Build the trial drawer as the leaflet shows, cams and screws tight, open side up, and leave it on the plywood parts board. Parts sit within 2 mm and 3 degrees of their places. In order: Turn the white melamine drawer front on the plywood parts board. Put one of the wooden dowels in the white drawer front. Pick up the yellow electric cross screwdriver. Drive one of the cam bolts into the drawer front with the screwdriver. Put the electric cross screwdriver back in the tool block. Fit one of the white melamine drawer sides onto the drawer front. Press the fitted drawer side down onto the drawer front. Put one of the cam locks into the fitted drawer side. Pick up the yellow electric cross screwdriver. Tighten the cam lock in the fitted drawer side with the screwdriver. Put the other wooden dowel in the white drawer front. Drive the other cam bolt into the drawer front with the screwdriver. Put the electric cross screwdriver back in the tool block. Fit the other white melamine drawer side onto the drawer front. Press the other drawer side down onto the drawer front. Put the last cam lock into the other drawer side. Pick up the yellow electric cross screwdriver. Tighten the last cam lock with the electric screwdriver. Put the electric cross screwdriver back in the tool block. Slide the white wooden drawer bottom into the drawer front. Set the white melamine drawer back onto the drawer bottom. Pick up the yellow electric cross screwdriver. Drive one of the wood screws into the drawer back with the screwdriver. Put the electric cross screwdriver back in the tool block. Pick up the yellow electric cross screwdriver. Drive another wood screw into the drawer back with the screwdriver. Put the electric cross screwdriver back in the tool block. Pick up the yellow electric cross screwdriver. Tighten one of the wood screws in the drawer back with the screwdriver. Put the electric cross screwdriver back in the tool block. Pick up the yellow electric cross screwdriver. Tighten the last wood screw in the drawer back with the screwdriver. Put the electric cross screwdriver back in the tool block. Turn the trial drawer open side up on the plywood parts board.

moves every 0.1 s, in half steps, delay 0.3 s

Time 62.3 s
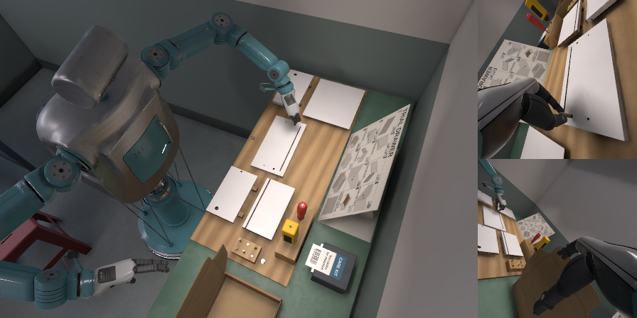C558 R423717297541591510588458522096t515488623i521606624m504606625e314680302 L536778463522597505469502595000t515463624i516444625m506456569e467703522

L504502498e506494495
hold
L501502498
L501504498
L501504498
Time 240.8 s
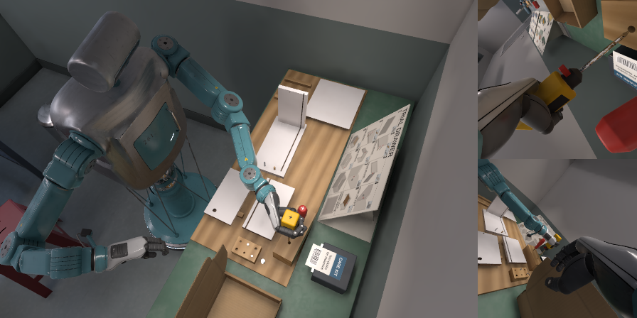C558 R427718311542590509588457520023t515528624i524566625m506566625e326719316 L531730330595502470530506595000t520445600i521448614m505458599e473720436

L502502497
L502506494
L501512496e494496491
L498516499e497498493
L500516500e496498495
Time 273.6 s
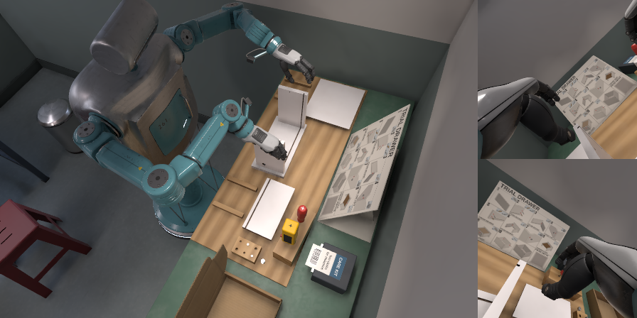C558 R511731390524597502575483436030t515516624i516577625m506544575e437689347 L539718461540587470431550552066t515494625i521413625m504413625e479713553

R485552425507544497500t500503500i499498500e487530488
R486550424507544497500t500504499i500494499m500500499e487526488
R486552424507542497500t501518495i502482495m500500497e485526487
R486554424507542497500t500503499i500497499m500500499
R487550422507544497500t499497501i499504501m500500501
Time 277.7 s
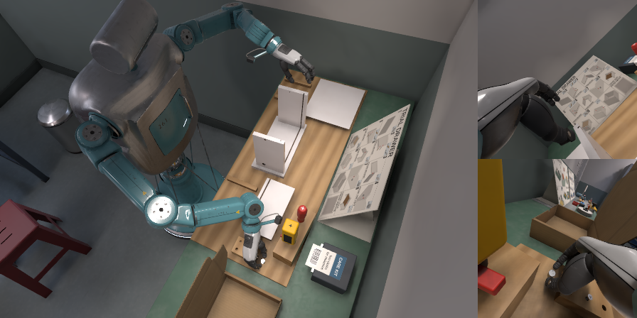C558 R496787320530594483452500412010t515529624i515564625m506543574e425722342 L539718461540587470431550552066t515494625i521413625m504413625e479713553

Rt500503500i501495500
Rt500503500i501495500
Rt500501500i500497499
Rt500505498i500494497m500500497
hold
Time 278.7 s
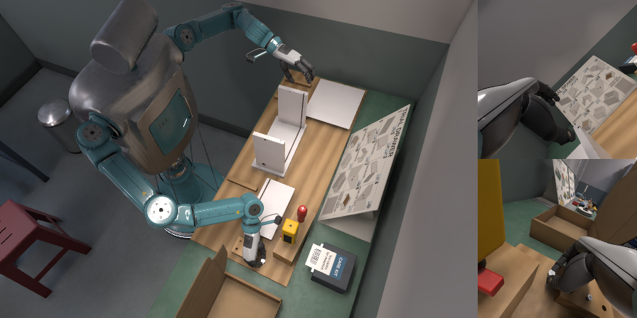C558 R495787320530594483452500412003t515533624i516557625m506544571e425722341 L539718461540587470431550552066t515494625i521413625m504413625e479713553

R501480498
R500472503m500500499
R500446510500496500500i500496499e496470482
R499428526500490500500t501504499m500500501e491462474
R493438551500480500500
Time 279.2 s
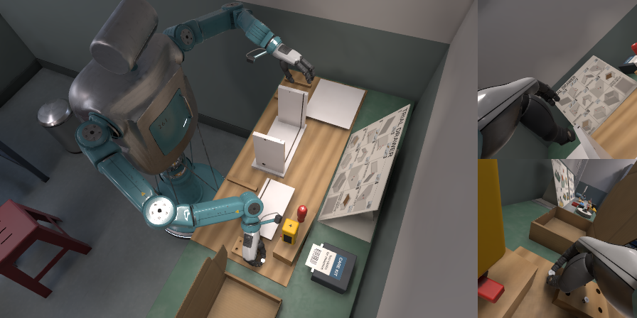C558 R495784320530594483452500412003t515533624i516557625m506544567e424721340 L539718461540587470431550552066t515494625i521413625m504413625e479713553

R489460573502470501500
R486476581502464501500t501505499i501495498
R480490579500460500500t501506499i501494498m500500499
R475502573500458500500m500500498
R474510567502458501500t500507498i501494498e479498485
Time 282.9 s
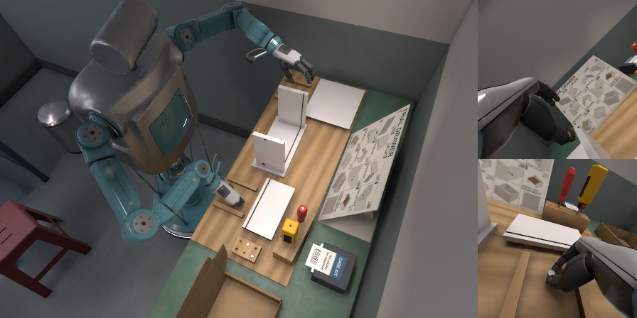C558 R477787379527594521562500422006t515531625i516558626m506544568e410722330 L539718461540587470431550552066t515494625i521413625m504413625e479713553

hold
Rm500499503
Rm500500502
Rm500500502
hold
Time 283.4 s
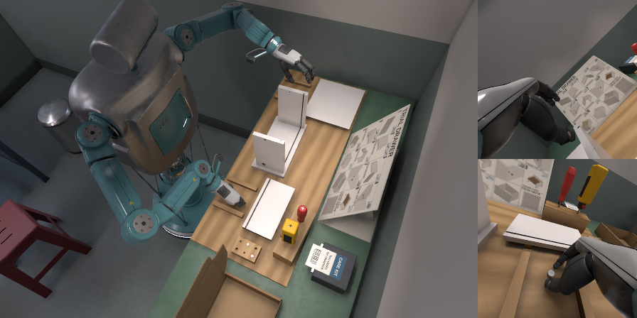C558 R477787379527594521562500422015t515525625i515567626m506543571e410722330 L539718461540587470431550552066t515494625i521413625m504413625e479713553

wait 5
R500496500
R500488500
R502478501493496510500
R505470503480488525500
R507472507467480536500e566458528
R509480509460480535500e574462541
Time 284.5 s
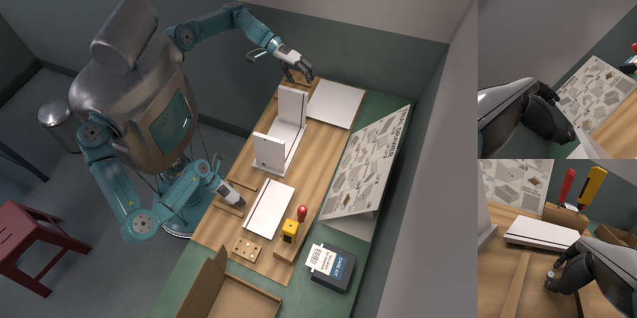C558 R477786379526594520562500422016t515525625i515568626m506543574e410721330 L539718461540587470431550552066t515494625i521413625m504413625e479713553

R509488509457480533500e573470550
R506492509456482535500
R506492509456482535500
R506492509457480533500
R506496509457480533500
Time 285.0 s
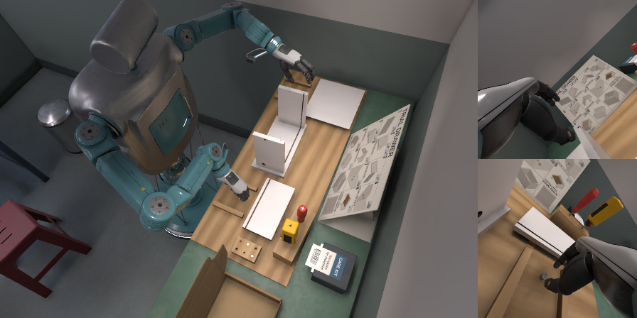C558 R478780380496599490575496434016t515525625i515568626m506543574e426713338 L539718461540587470431550552066t515494625i521413625m504413625e479713553

R506496509457482533500e548488571
R504496508459484530500e540490565
R503496507465484524500e529496555
R501498506477490518500
R500500503490496507500
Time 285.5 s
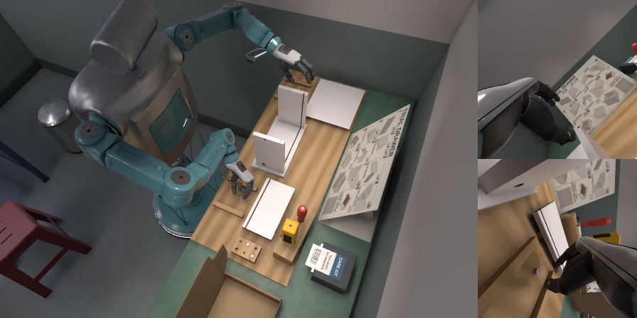C558 R478778381472582450586498449016t515525625i515568626m506543574e440709355 L539718461540587470431550552066t515494625i521413625m504413625e479713553

hold
hold
R500526503
R503548507
R503548507e494538515
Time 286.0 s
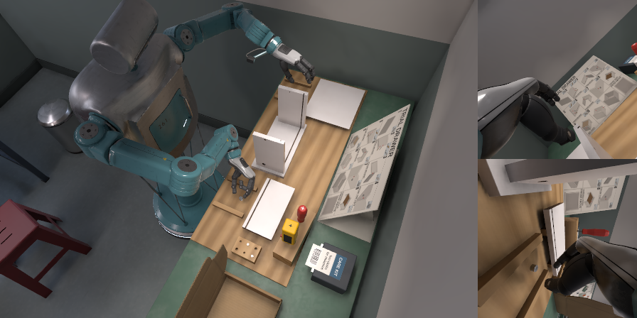C558 R478777381468571437589500455016t515525625i515568626m506543574e445709364 L539718461540587470431550552066t515494625i521413625m504413625e479713553

R502534501e491536506
R500520500e493522500
Re497508498
hold
hold
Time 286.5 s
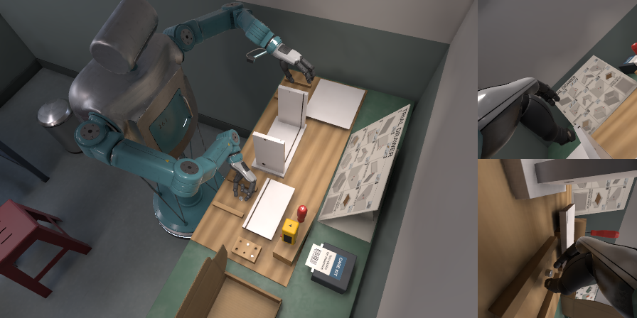C558 R479787382468571437589500454016t515525625i515568626m506543574e443716366 L539718461540587470431550552066t515494625i521413625m504413625e479713553

R497500500t500504500i500495500
Rt500506500i500493500
R498500499i501492500
Rt500505500i501492500
Rt500505500i501492500
Rt500505500i501492500
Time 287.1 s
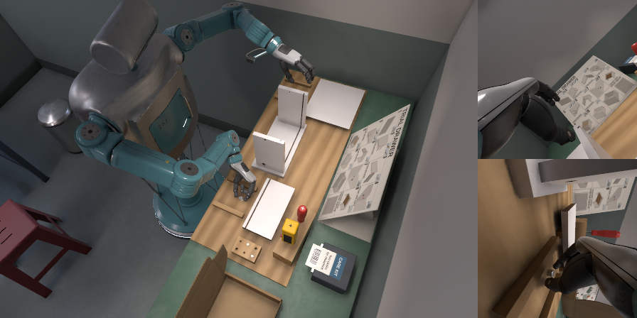C558 R479787382468571437589500455011t515528625i515565626m506543574e443717366 L539718461540587470431550552066t515494625i521413625m504413625e479713553

Rt500501500i500496499
Rt500505498i501493497m500500499
Rt501508497i502492496m500500497
Rt501511497i501492497
Rt501510498i501491498m500500497
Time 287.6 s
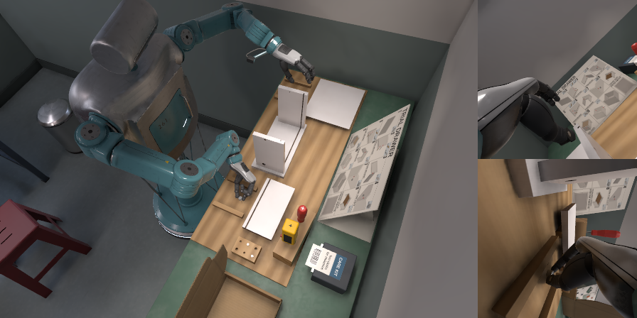C558 R478787382468571437589500455004t515532625i516557627m506543574e443717366 L539718461540587470431550552066t515494625i521413625m504413625e479713553

Rt501509498m500500497
R500498500m500500497
R500492500
R500486500m500500497
R500482500
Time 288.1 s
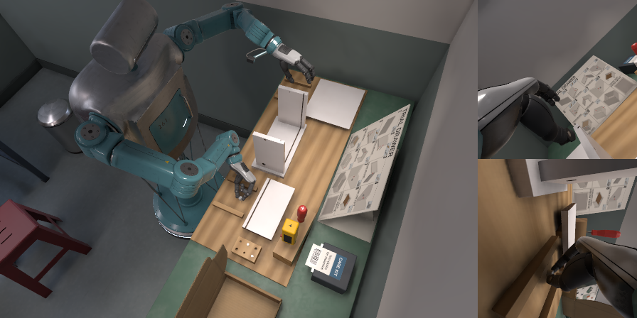C558 R478787382468571437589500455003t515533625i516557627m506543570e443717366 L539718461540587470431550552066t515494625i521413625m504413625e479713553

R500478500503500500500
R503462502513500495500m500501498
R505446506527500487500
R505452506537500482500
R505466506542500479500
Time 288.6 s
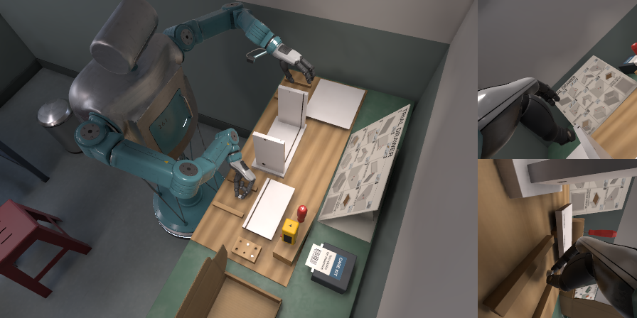C558 R478783382468571438589500455003t515533625i516557627m507543566e443715365 L539718461540587470431550552066t515494625i521413625m504413625e479713553

R508472506545500478500e462482433
R509474504545498478500
R513472499545498478500
R517472493545500478500
R521472491545500478500
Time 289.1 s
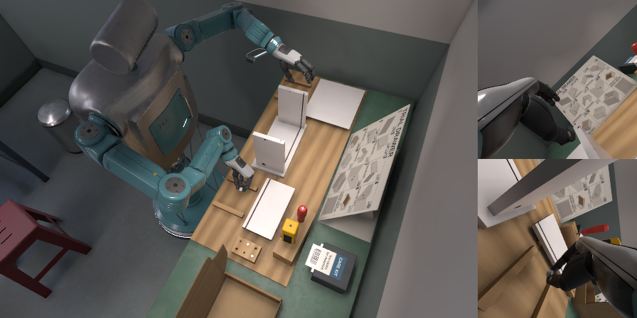C558 R481773385482592465589500455003t515533625i516557627m506544565e436709349 L539718461540587470431550552066t515494625i521413625m504413625e479713554

R523472489545500478500e437500447
R523472489545500478500
R522480493545500478500
R522502511545498478500
R523526529543498477500
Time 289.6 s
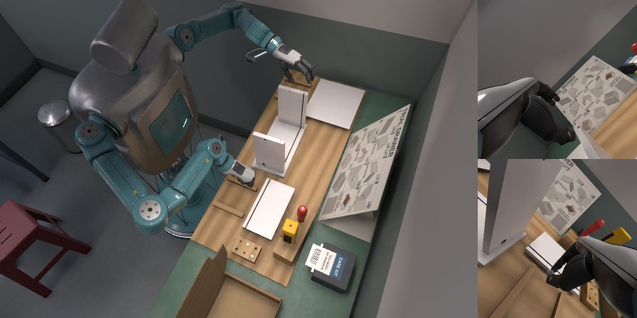C558 R486766385502600506590501456003t515533625i516557627m506544565e421708333 L539718461540587470431550552066t515494625i521413625m504413625e479713554

R525548547543500477500
R525558557545500478500e482576522
R525558562541500480500e488576531
R523552558532500483500
R520540551520500490500
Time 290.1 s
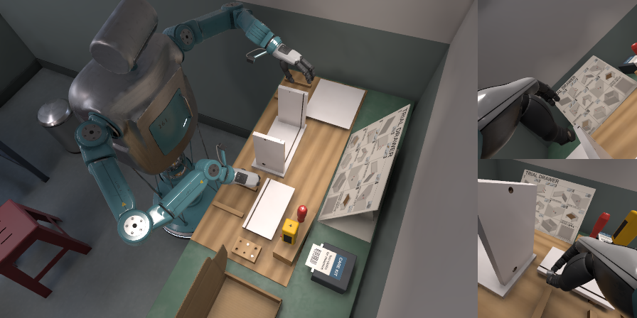C558 R493768391521587544590500457003t515533625i516557627m506544565e409719329 L539718461540587470431550552066t515494625i521413625m504413625e479713553

R517526539
R511512523
hold
R499502502501500498500
hold
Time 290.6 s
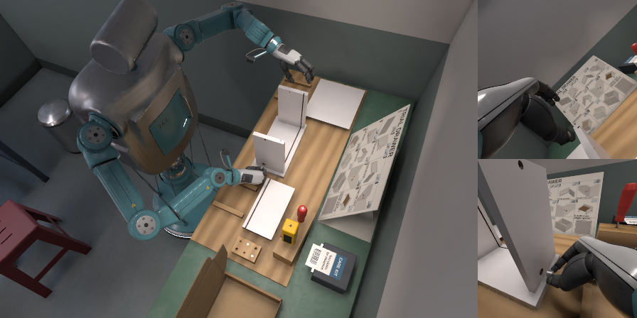C558 R499779406529571564591500458003t515533625i516557627m506544565e409734337 L539718461540587470431550552066t515494625i521413625m504413625e479713553

R500500500
hold
hold
hold
R501500498
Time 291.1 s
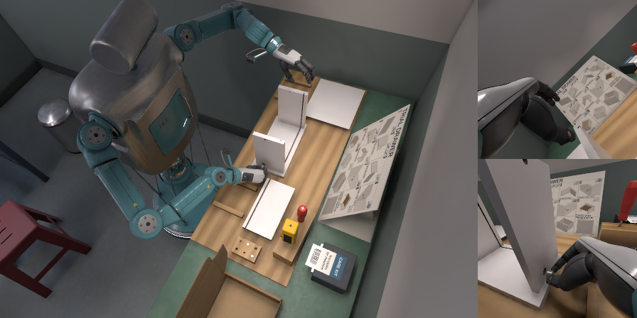C558 R500780407530570564591500458003t515533625i516557627m506544565e409735338 L539718461540587470431550552066t515494625i521413625m504413625e479713553

hold
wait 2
R499500502510504497500
R499502502520506492500
R499504502524506490500
R499504502523506489500
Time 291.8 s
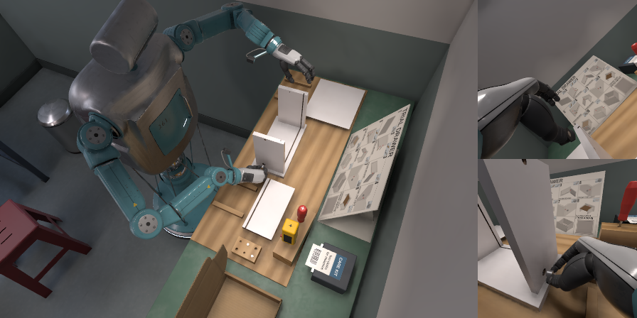C558 R500779407530570565591500458003t515533625i516557627m506544565e409735338 L539718461540587470431550552066t515494625i521413625m504413625e479713553

R500502503515504493500
R502502504
R504500505
hold
R500500503
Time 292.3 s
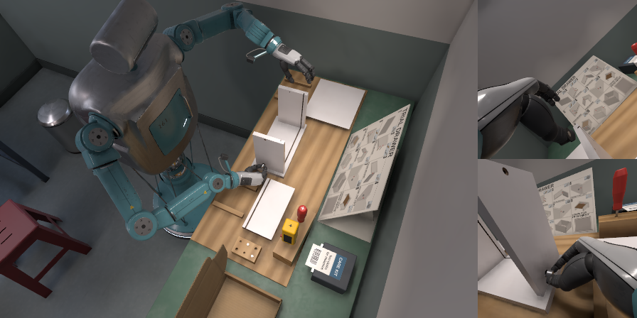C558 R500779408538555574589501454003t515533625i516557627m506544565e402743341 L539718461540587470431550552066t515494625i521413625m504413625e479713553

R500502503
R500504503497500500500
R500504503496500502500
R500500503489500505500e517484493
R500496503483500507500
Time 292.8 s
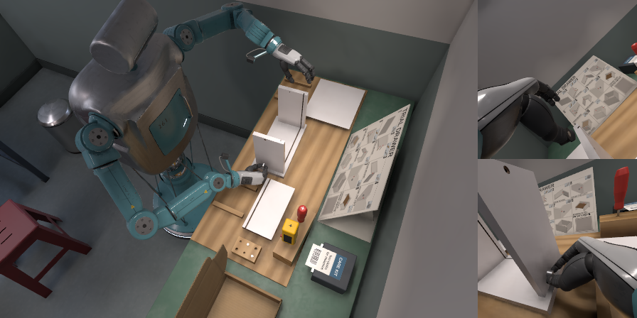C558 R500780408538556574589501454003t515533625i516557627m506544565e402743341 L539718461540587470431550552066t515494625i521413625m504413625e479713553

R502494504481500509500
R502494504481500509500
R502496504487500505500
R502500504492500504500
R502500504
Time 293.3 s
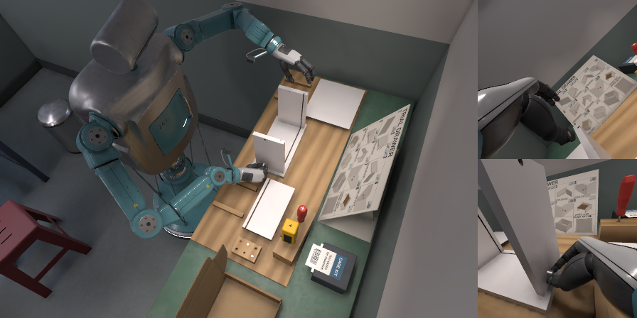C558 R501779409535566566588500453003t515533625i516557627m506544565e407740341 L539718461540587470431550552066t515494625i521413625m504413625e479713553

hold
R500500503
hold
hold
R498500499
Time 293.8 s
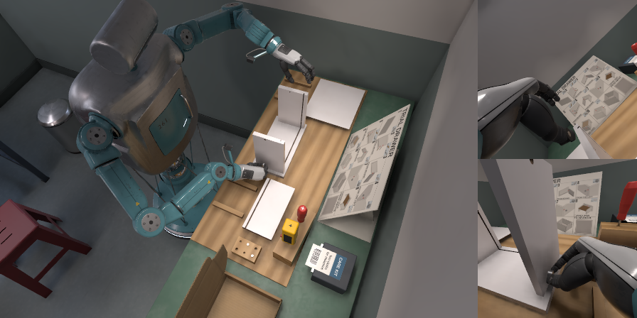C558 R501779409533571563588500453003t515533625i516557627m506544565e410738341 L539718461540587470431550552066t515494625i521413625m504413625e479713553

R498500496
R497500493
R496500492
R495500489
R496500492
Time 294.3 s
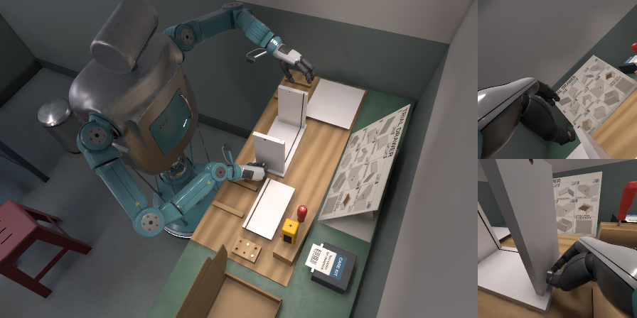C558 R500779409533570563588500453003t515533625i516557627m506544565e410738340 L539718461540587470431550552066t515494625i521413625m504413625e479713554

R498500496
hold
hold
R501502498511500495500
R501504498520500490500
R500506500525500489500
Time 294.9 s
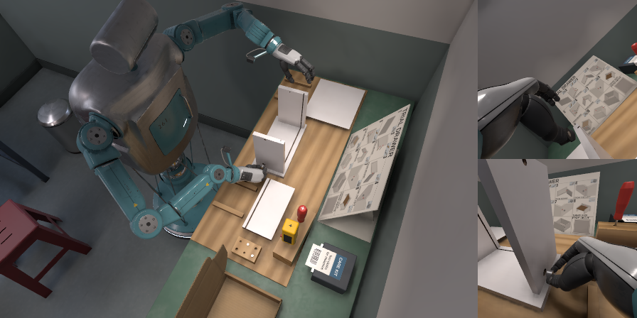C558 R499779407533570563588500453003t515533625i516557627m506544565e408737339 L539718461540587470431550552066t515494625i521413625m504413625e479713553

R502504501523500489500
R502502501515500493500
R500502503
R502500504
R504500505
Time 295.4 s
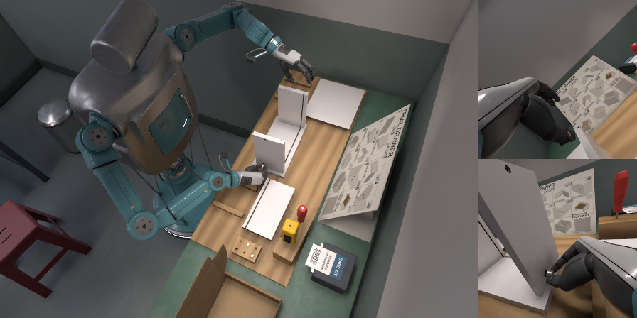C558 R500779407538557573589501454003t515533625i516557627m506544565e403742340 L539718461540587470431550552066t515494625i521413625m504413625e479713553

R502502504
hold
R499504502
R502504501496500502500
R500500503487500505500e519482494
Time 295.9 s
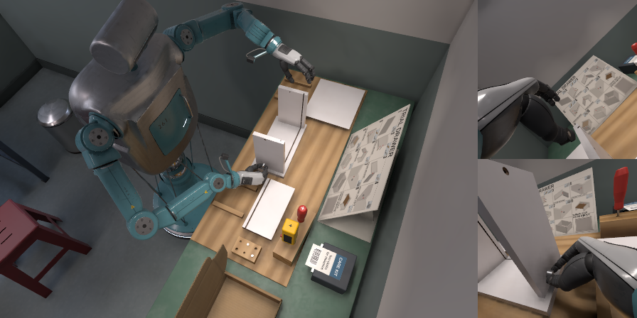C558 R501780408538555574589501454003t515533625i516557627m506544565e402743341 L539718461540587470431550552066t515494625i521413625m504413625e479713553

R502496504481500509500
R502494504481500509500
R502494504483500507500
R502496504487500505500
R502498504
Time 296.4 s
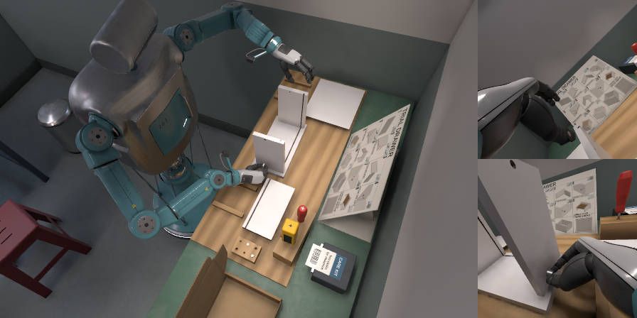C558 R501780409536562570588501453003t515533625i516557627m506544565e406741341 L539718461540587470431550552066t515494625i521413625m504413625e479713553

R502500504497500500500
hold
hold
R500500500
R498500496
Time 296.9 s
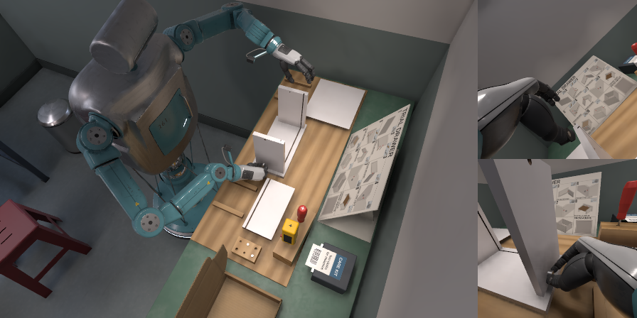C558 R501779409534570563588499453003t515532625i516556626m506544565e409738341 L539718461540587470431550552066t515494625i521413625m504413625e479713553

R497500493
R497500490
R497500490
R496500492
hold
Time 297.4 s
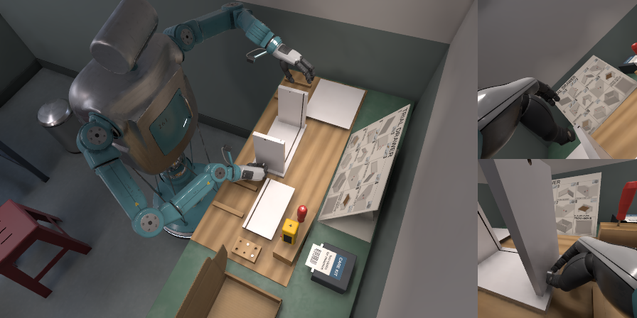C558 R501779408534570563588499453003t515532625i516556627m506544565e409738340 L539718461540587470431550552066t515494625i521413625m504413625e479713554

hold
hold
hold
R500502500510500497500
R500504500519500494500
R500506500523500492500
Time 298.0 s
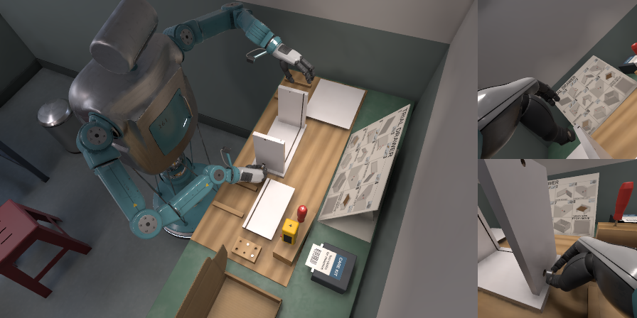C558 R500779407534569563588499453003t515532625i516556627m506544565e408738339 L539718461540587470431550552066t515494625i521413625m504413625e479713553

R500504500521500491500
R502502501513500495500
R502502504
R504498505
R502500504
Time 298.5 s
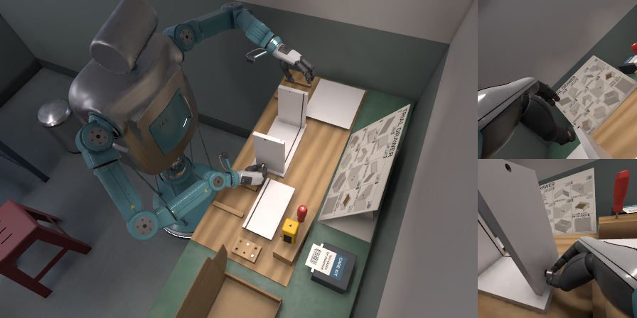C558 R500780407537558573589501454003t515532625i516556627m506544565e403742340 L539718461540587470431550552066t515494625i521413625m504413625e479713553

hold
R500504503
hold
R502502501496500502500
R502500501488500503500e519484494
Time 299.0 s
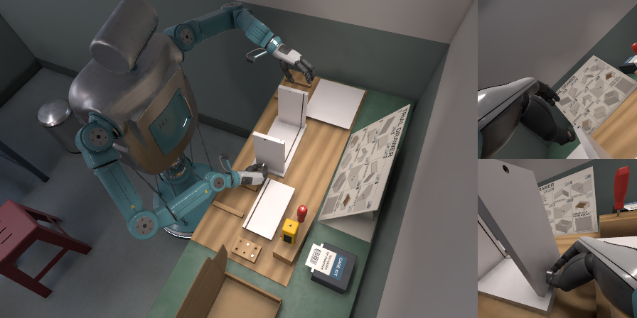C558 R500780408538556574589502454003t515532625i516556627m506544565e403743341 L539718461540587470431550552066t515494625i521413625m504413625e479713553

R502496504483500507500
R501496506481500509500
R502496504481500509500
R502498504485500507500
R502498504
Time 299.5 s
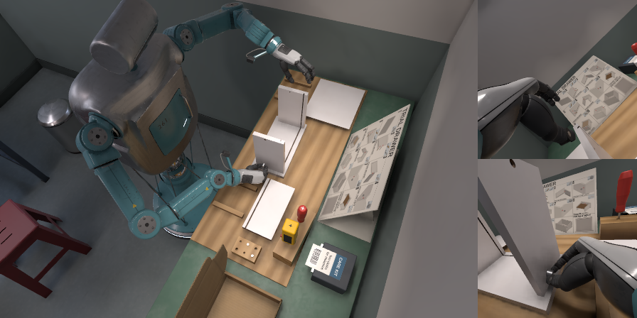C558 R501780409536562570588501453003t515532625i516556627m506544565e406740340 L539718461540587470431550552066t515494625i521413625m504413625e479713553

R502500504
hold
R500500503500500500500t502509498
hold
hold
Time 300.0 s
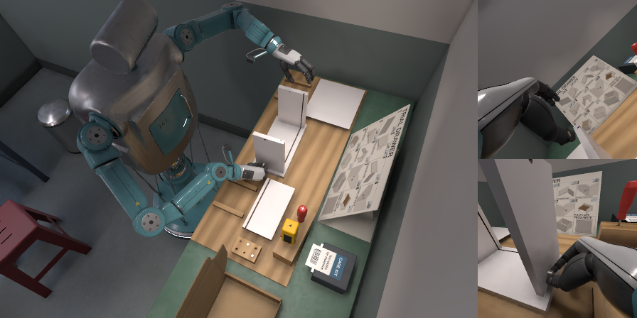C558 R501779409533570563588500453003t515532625i516556626m506544565e410737341 L539718461540587470431550552066t515494625i521413625m504413625e479713553

Rt502507499i501493498
Rt500502499i500498499
Rt500499500i500501500
Rt500498500i500501500
Ri500502500
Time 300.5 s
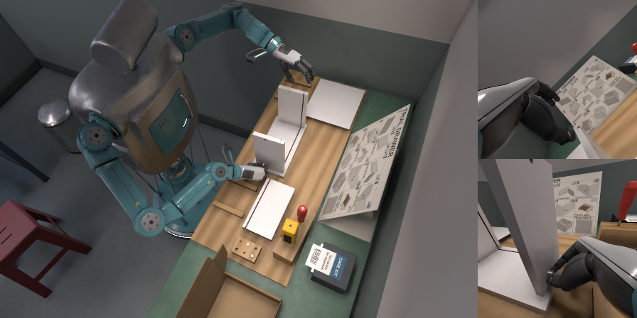C558 R501779409533570563588500453003t515532625i516556627m506544565e410737340 L539718461540587470431550552066t515494625i521413625m504413625e479713553

Rt501497500i500502500
Rt501494500i499507499m500500502
Rt501490499i499512498m500501503
Rt502490499i499512498m500500504
Rt502492500i499505500m500501504
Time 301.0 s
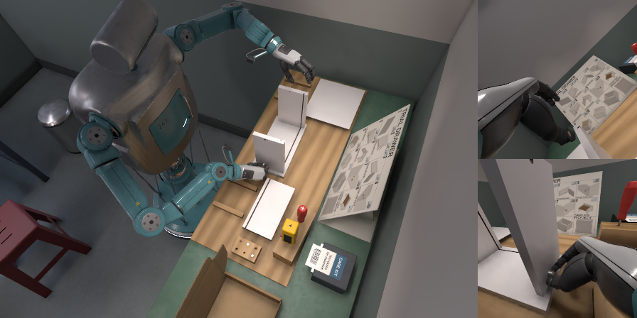C558 R501779409533570563588500453006t514531625i516559626m507544565e410737341 L539718461540587470431550552066t515494625i521413625m504413625e479713553

Rt502494500i500499501m500498505
R502500501m500498504
R500500500t503498500m500499504
R497500493
R492500484t503501501
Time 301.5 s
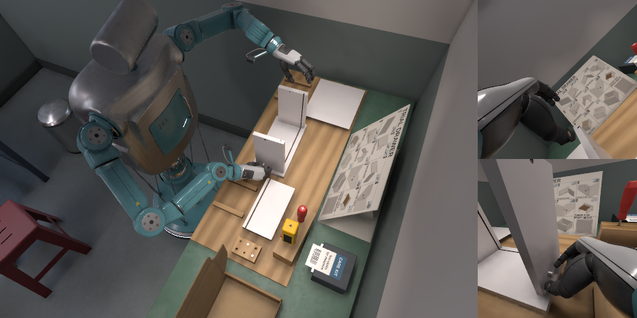C558 R501779409533570563588500453021t514521624i515569625m507545570e410737341 L539718461540587470431550552066t515494625i521413625m504413625e479713553

R489498477t501503501
R490496476t499506501
R494498484t499506500
R497500493
Rt499503500
